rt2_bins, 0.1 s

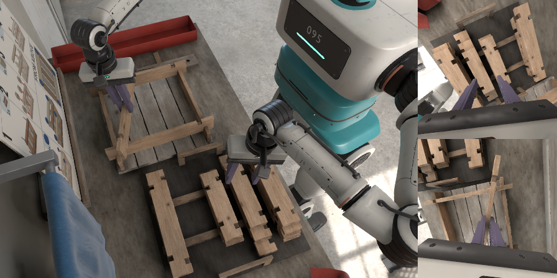R 565 -220 954, -10 6 -99, 88 -46 -11, 11. L 392 122 933, 13 -7 -99, 88 -45 14, 58. Base. Camera 658 411 1709, -27 -47 -84, -87 49 1

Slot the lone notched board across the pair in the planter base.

0 136 119 128 126 123 145 255 127 133 125 132 135 144 139 128 128 128
